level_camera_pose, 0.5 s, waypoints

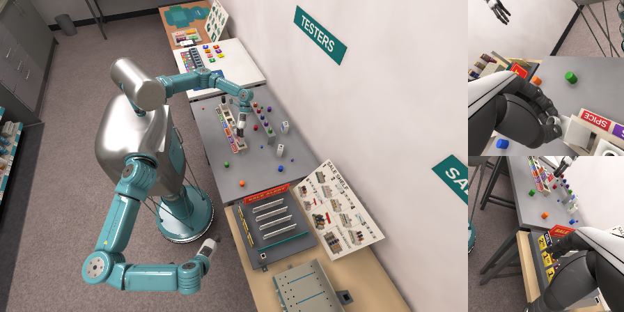R -115 926 166, 0 100 0, 43 0 91, 96, tips 15 -12 123, 21 106 124, 4 106 125. L 21 979 827, 1 100 0, 14 0 99, 10, tips 16 -33 124, 24 -58 125, 6 -57 126. Base. Camera 1114, -2 83 56, 100 2 0
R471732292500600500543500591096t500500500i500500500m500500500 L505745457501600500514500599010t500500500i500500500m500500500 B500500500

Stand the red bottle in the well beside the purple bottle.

R471732291500600500543500590096 L505747457501600500519500598000t501483495i498508497m500509496
